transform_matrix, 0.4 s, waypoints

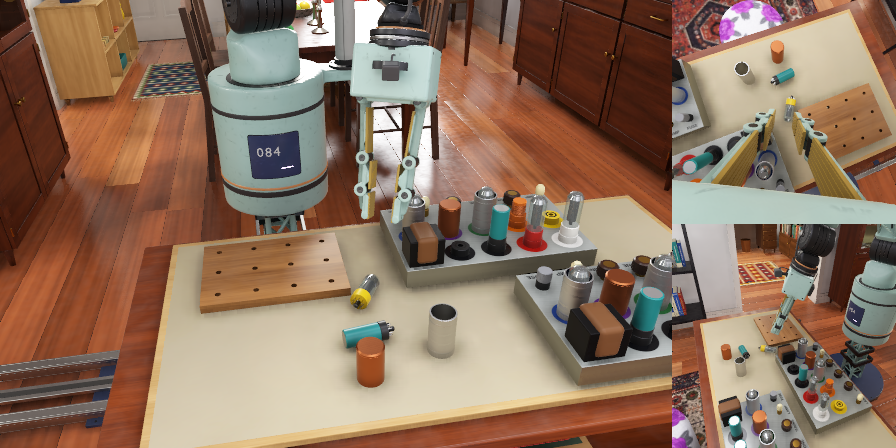R 678 146 172, 29 -16 -94, -49 -87 -1, 36. Base. Camera 1453 -40 617, -85 12 -52, 16 99 -3
matrix: 0.822 -0.488 0.294 0.678 -0.462 -0.873 -0.158 0.146 0.334 -0.006 -0.943 0.172; gripper: 0.036
base: 0.000 0.000 0.000

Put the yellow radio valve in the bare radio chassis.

matrix: 0.813 -0.493 0.309 0.698 -0.459 -0.870 -0.181 0.116 0.358 0.005 -0.934 0.124
